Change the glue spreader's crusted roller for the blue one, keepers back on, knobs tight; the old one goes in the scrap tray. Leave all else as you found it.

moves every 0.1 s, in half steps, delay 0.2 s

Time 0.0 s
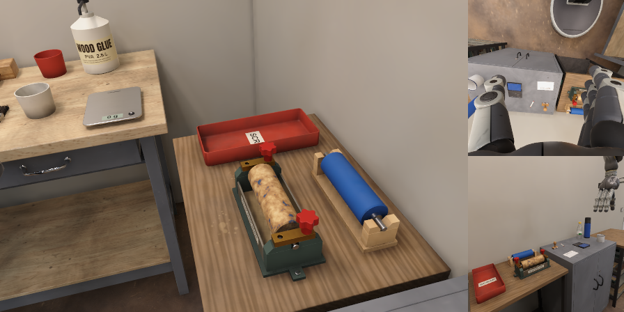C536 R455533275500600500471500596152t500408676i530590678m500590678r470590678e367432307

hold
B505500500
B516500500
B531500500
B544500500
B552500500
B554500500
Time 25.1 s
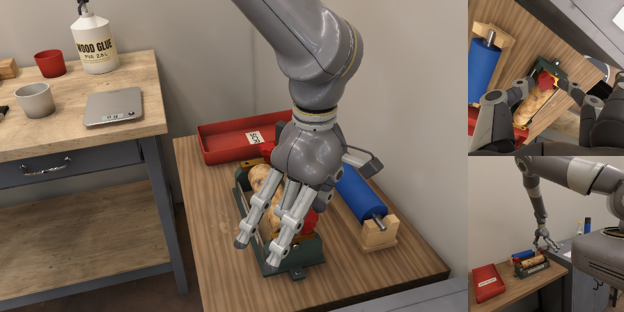C536 R524611359500600500415500448044t500465676i530625657m500532678r470625657e453485399

R500500500500606500500
R500500500500572500500
R498502499500528500500
hold
hold
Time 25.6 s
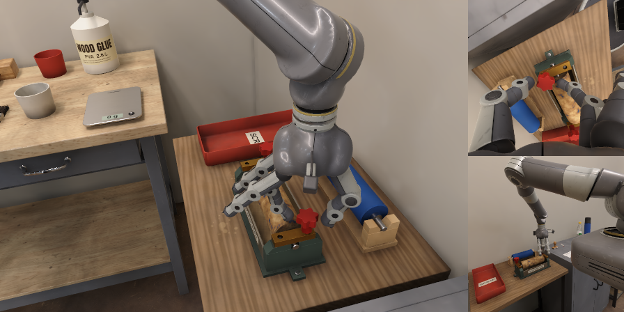C536 R524611359500600500405500531044t500465676i530625657m500532678r470625657e451494406

Rt500503500m500498500
Rt500505500m500495500
R500498500500498500500t500505500
Rt500505500m500495500
R500500500t500505500m500495500
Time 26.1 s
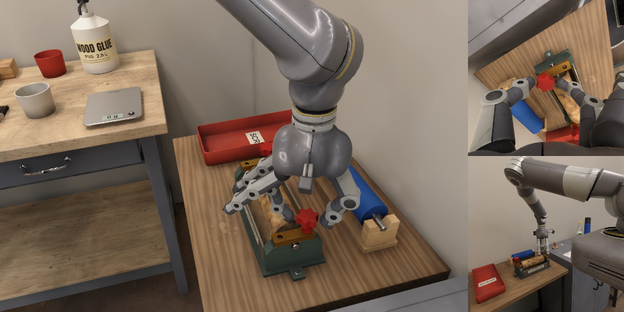C536 R524611359500600500405500530038t500468676i530625657m500530678r470625657e451494406

R500500500500490500500t500505500m500495500
R500500500500452500500t500500499m500495500
R500500500500412500500t500505498i500499501m500493498r500499501
R500500500500392500500t500514496i500494505m500481493r500495504
R500500500500388500500t500523492i500493506m500470486r500493506
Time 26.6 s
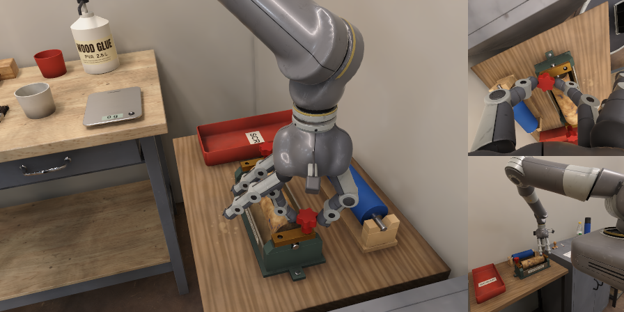C536 R524611359500600500400500505031t500471676i530625657m500525678r470625657e452489402

R500500500500388500500t500524491i500492506m500467485r500493506
R500498500500386500500i500492506m500466485r500492506
R498498499500384500500t500523491i500492506r500492506
R498498499500384500500i500492505r500492506
R500498500500384500500i500492505r500492505
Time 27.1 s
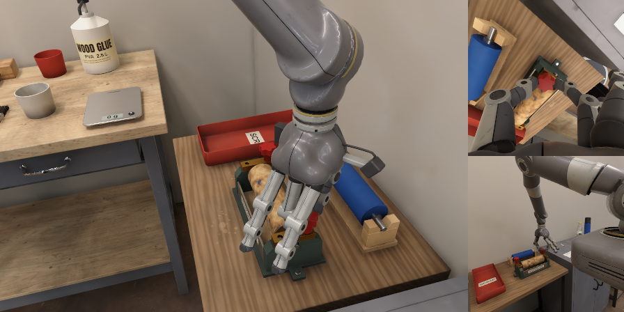C536 R524611359500600500449500414027t500473675i530615665m500524678r470615665e455478390

R498498499500384500500i500492505r500492505
R497498501500386500500i500492505r500494504
R497498501500386500500i500492505r500493504e508478454
R498498499500384500500i500492504r500495502
R498498499502384501500m500466484r500498501
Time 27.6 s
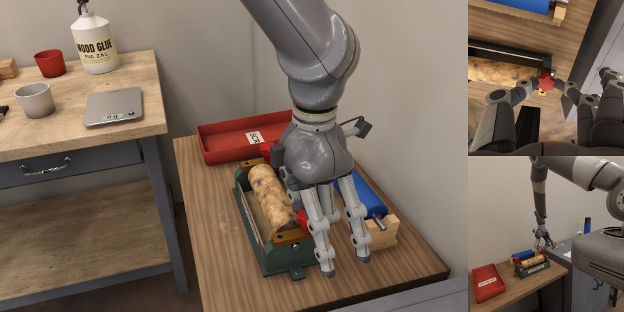C536 R524611359500600499556499417027t500474675i530603672m500524678r470605672e458470376

R498498499501384503500i500496502r500498501
R500498500500384500500i500497501r500496502
R497498501500386500500r500497501
R497498501500386500500
R499498502501384503500r500498501
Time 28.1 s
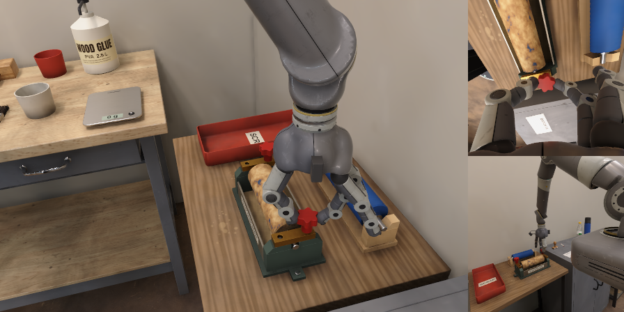C536 R524611359501600500599499514027t500474675i530595676m500524678r470598675e460466362

R497498501501384503500
R497498501500386500500
R497498501500386500500e506498462
R497498501500384500500
R497498501499384502500
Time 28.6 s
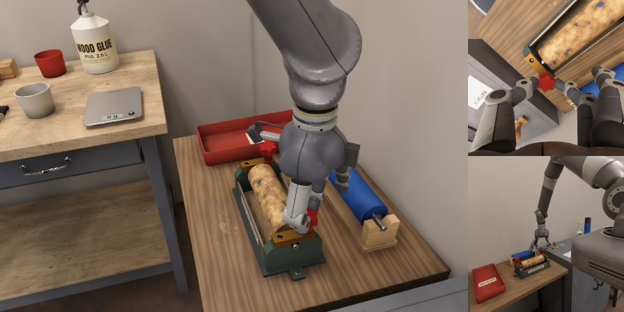C536 R524611359501600500531500595027t500474675i530594676m500524678r470596676e462465348

R497498501499384502500
R497498501500386500500
R498498499500386500500
R498498499500388500500
R498498499500424500500
